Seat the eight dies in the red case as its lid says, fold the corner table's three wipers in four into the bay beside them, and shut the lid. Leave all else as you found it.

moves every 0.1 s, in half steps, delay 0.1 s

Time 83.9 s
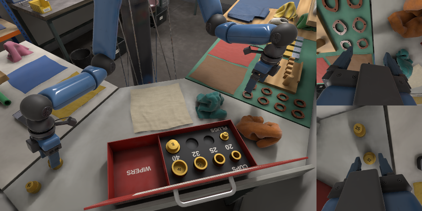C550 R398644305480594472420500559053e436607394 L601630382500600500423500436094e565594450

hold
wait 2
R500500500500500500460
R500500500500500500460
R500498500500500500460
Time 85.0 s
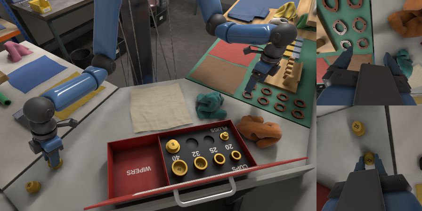C550 R398646305480594472420500559030e437608395 L601630382500600500423500436094e565594450

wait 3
R500484500
R500468500
R506452500
R516444502500498500500
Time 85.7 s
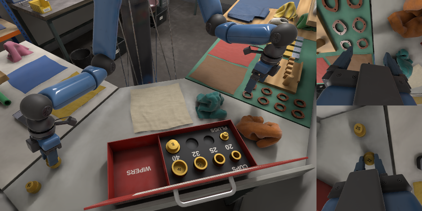C550 R398642305480594472420500559030e436607394 L601630382500600500423500436094e565594450

R541444505500490500500
R568448506500484500500
R582452507500482500500
R585452507500482500500
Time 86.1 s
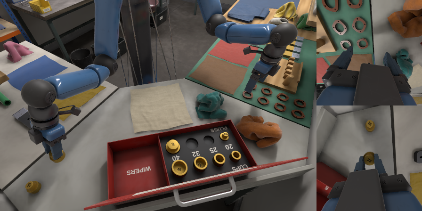C550 R409630306482594470415500552030e439607394 L601630382500600500423500436094e565594450

R588454507503480500500
R589456508503480500500
R592464508500480500500
R595476508499478499500
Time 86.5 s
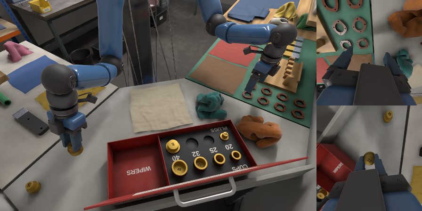C550 R428620307486594469408499539030e445608393 L601630382500600500423500436094e565594450

R599488510500478500500
R600496511500478500500
R599500512501478499500
R597498511501478499500
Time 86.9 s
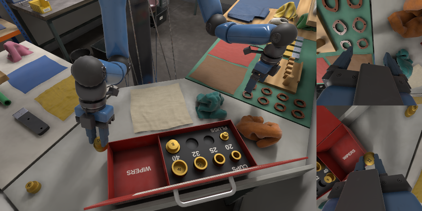C550 R450618309492594467403499523030e453609394 L601630382500600500423500436094e565594450

R597498511499478499500
R599500512499476499500
R599500512500476500500
R599498512500478500500
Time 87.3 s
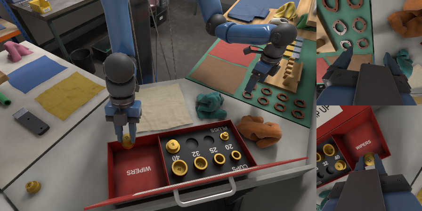C550 R472618312498594466400500506030e460609396 L601630382500600500423500436094e565594450

R599498512500478500500
R600500511501478499500
R597500511500478497500
R597498511499478499500
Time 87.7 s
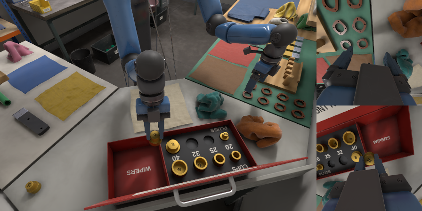C550 R494618314503594467401500489030e468608396 L601630382500600500423500436094e565594450

R599498512500478500500
R597498514500478500500
R588500512499480499500
R573504509500482497500
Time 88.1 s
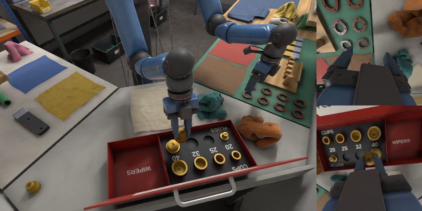C550 R516618316509594467404499473030e476606395 L601630382500600500423500436094e565594450

R548514506501488499500
R525522503500494500500
R511530503
R501532501
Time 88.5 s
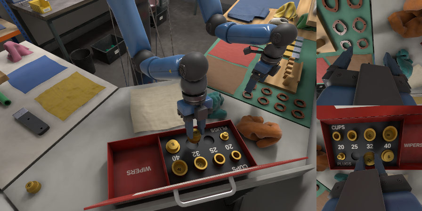C550 R526623318512594468406500465030e480604395 L601630382500600500423500436094e565594450

R499530501
R499524501
R499514501
hold
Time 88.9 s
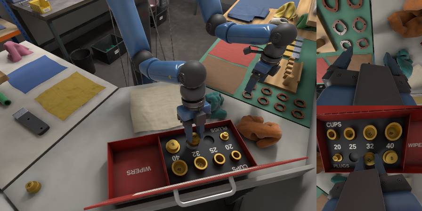C550 R526629318512594468406500465030e479606397 L601630382500600500423500436094e565594450

hold
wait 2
R500504500
R500510500
R499512501
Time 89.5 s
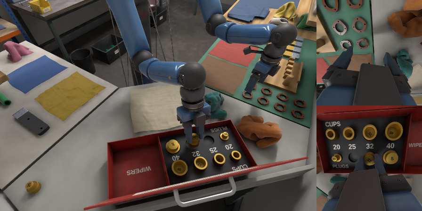C550 R526630318512594468406500465030e479606398 L601630382500600500423500436094e565594450

R499512501
R499512501
R499512501
R499512501
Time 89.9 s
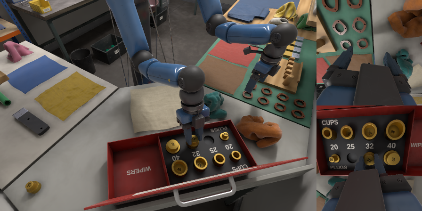C550 R525633318512594468406500465030e478607399 L601630382500600500423500436094e565594450

R500512500
R500512500
R500510500
hold
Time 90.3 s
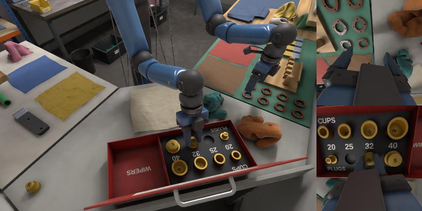C550 R525636318512594468406500465030e477607399 L601630382500600500423500436094e565594450

hold
hold
R501500501500500500510
R501500501500500500508
R499498501
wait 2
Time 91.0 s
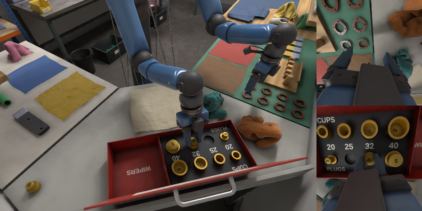C550 R526637318512594468406500465039e477608400 L601630382500600500423500436094e565594450

R500500500
hold
hold
R500484500
R499466501
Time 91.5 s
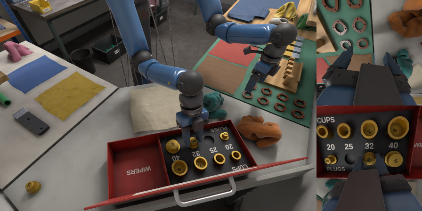C550 R525636318512594468406500465038e477608400 L601630382500600500423500436094e565594450

R494452500
R484446496500504500500
R455460488500510500500
R422482481500518500500
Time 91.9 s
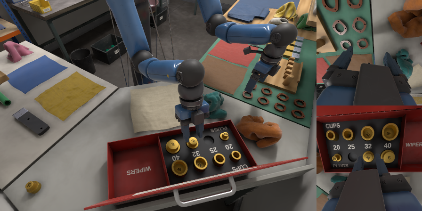C550 R523626317511594468405500468038e478606397 L601630383500600500423500436094e565594450

R403496478500522500500
R398498476500524500500
R398498476499524501500
R398498476499524501500
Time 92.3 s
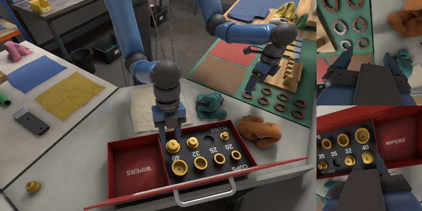C550 R502625312506594466401500484038e471608396 L601630382500600500423500436094e565594450

R398500476500524500500
R398498476500524500500
R398498476499522501500
R398498476499522501500
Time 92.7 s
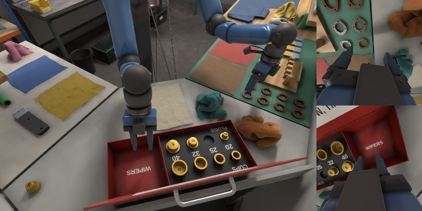C550 R479624307500594465400500502038e464609395 L601630382500600500423500436094e565594450

R398498476500524500500
R398496476500524500500
R397496478500524503500
R398498476500524503500
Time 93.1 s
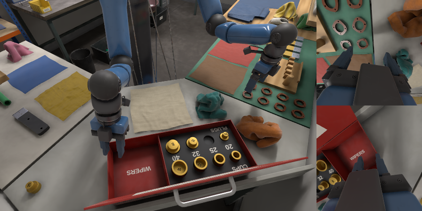C550 R456624302494594466402500520038e456608392 L601630382500600500423500436094e565594450

R398500476500524500500
R398502476500524500508
R400506475499524501500
R400512475499522501500
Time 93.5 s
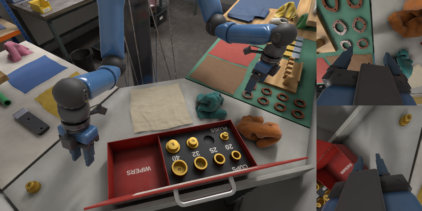C550 R434625297487594468407500537038e449605388 L601630382500600500423500436094e565594450

R401516473499522501500
R403520472499524501500
R404522473499524501500
R404524473499522501500
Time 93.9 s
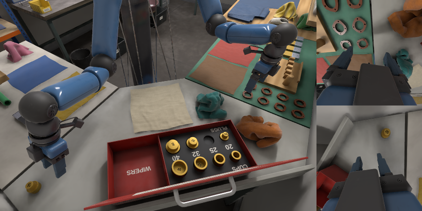C550 R412629291481594470415500553046e441600383 L601630382500600500423500436094e565594450

R404526473497522500500
R410526473499520499500
R431532478500516500500
R455538485499512501500
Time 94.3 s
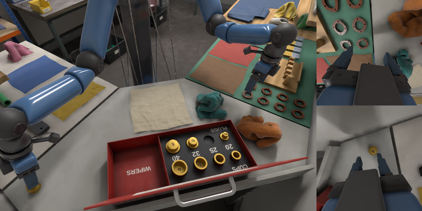C550 R391635285477594473425500566046e432593376 L601630382500600500423500436094e565594450

R479538493
R496532499
R501528501
R501526501
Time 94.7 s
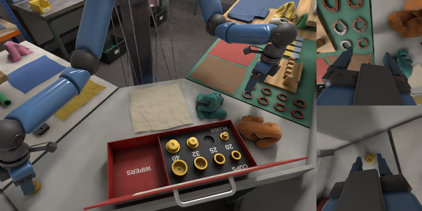C550 R387643284476593474427500569046e429590374 L601630382500600500423500436094e565594450

R500514500
R500504500
hold
hold
R501498501500500500460
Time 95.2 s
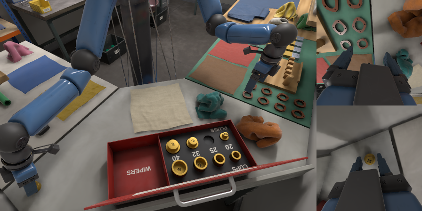C550 R387646284475593474427500569046e429590375 L601630382500600500423500436094e565594450

R500498500500500500460
R500500500500500500460
hold
R500500500500500500468
hold
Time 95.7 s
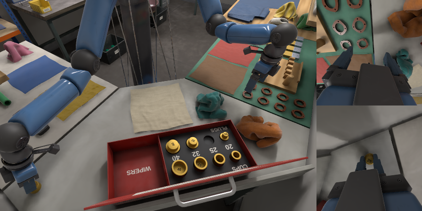C550 R387646284475593474427500569024e429590375 L601630382500600500423500436094e565594450

hold
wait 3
R500484500
R501466501
R508450503500498500500
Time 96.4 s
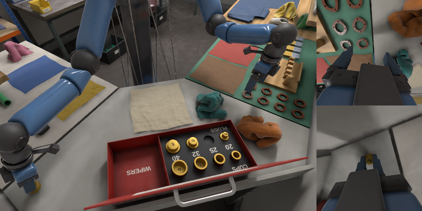C550 R387645284475593474427500569023e429590375 L601630382500600500423500436094e565594450

R520444506500496500500
R548448512500490500500
R575456519500484500500
R587458524501482501500
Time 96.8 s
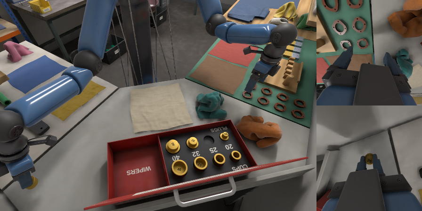C550 R392634285477593472424501566023e431592376 L601630382500600500423500436094e565594450

R592460525501480499500
R592460525501478499500
R592462525500478500500
R594466525500480500500
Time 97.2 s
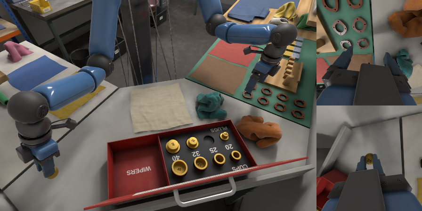C550 R412625290481593469415500553023e440599381 L601630382500600500423500436094e565594450

R597470525501480499500
R599480524501478499500
R600490522500478500500
R602498524500478500500
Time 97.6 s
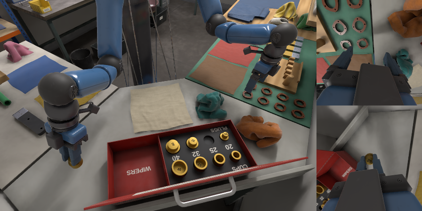C550 R433618296486593467408500539023e448603385 L601630382500600500423500436094e565594450

R602498524500478500500
R602500524501478499500
R602500524501478499500
R600500525500476500500
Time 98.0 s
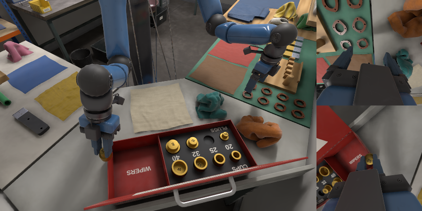C550 R456618301491593465403500523023e456605389 L601630382500600500423500436094e565594450

R600500525500476500500
R600498525500478500500
R600500525500478500500
R600500525501478499500
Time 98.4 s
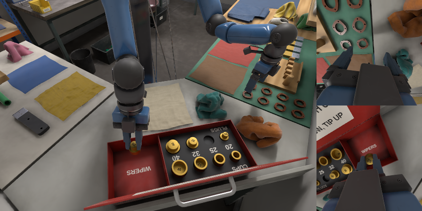C550 R478618306497593464400499506023e464607392 L601630382500600500423500436094e565594450

R599500524501478499500
R600498522499478499500
R600498525499478499500
R600498525500478500500
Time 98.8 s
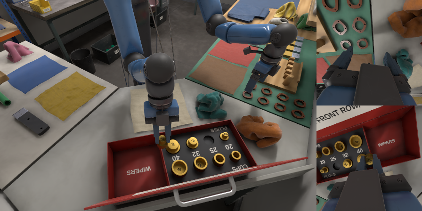C550 R501618311503593464401500489023e471606394 L601630382500600500423500436094e565594450

R600498525500478500500
R600500525501478499500
R599500524501478499500
R592500522499480499500
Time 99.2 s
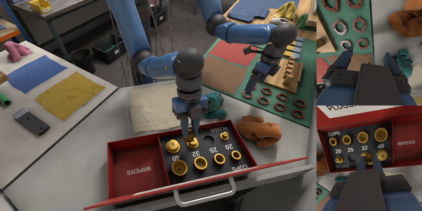C550 R523618316509594466404500473023e480604394 L601630382500600500423500436094e565594450

R579502521499482499500
R555512516500486500500
R531522509500492500500
R513530504
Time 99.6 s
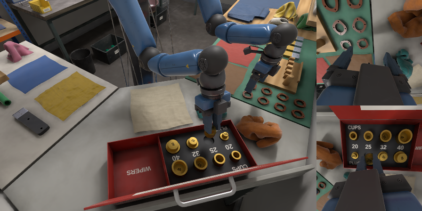C550 R540620320514593467408499460023e487601395 L601630382500600500423500436094e565594450

R504532501
R500530500
R499526501
R499516501
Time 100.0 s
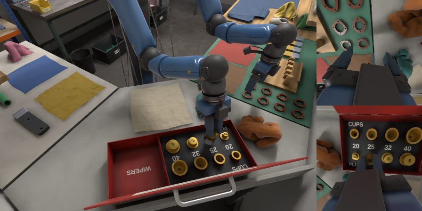C550 R542627321514593467409500459023e486603397 L601630382500600500423500436094e565594450

hold
hold
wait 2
R500504500
R500510500
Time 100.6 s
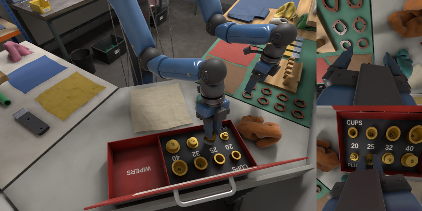C550 R542629321514593467409500459023e486603397 L601630382500600500423500436094e565594450

R500512500
R499512501
R499514501
R499512501
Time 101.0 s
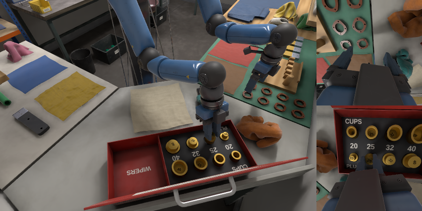C550 R542632321514593467409500459023e485604398 L601630382500600500423500436094e565594450

R500512500
R500512500
R500510500
R500510500
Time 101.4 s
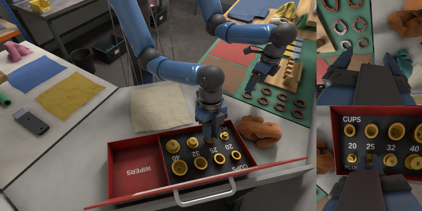C550 R542635321514593467409500459023e485604399 L601630382500600500423500436094e565594450

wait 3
R499498501500500500510
R499498501500500500508
R500500500
hold
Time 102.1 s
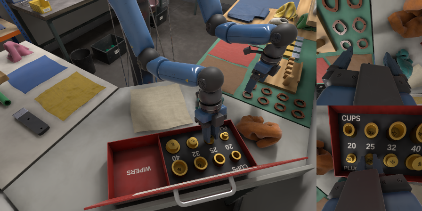C550 R542636321514593467409500459023e485605399 L601630382500600500423500436094e565594450

hold
hold
hold
hold
R499494501 L500494500
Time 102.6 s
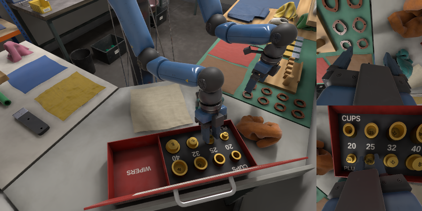C550 R542636321514593467409500459031e485605399 L601630382500600500423500436094e565594450

R499482501e499484501 L500482500e500484500
R500466500e500466500 L500466500e500466500
R500452500e500456500 L499454501e500458500
R499446501e501456499 L499448501e501456499
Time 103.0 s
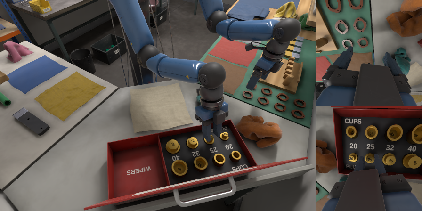C550 R542631321514593467409500459031e485601399 L601625382500600500423500436094e565590450

R500452500e500458500 L499452501e501458499
R500462500e500460500 L500460500e500460500
R500466500e499462501 L500464500e500462500
R500472500e497464503 L500472500e499464501
